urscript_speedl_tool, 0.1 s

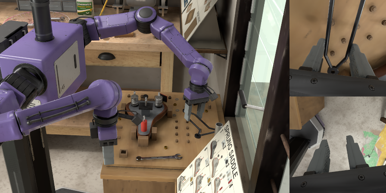R -101 756 885, 0 100 0, 17 0 -99, 34. L 204 917 1322, -7 100 -6, -90 -9 -42, 48. Base. Camera 1793, 0 53 85, 100 -1 0

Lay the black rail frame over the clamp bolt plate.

speedl(in_tool([0.000, 0.000, 0.000, 0.00, 0.00, 0.00]), a=5) # right
rq_move(164) # right
speedl(in_tool([-0.059, 0.081, -0.043, 0.07, 0.10, -1.32]), a=5) # left
rq_move(152) # left
set_base([0.000, 0.000, 0.00])
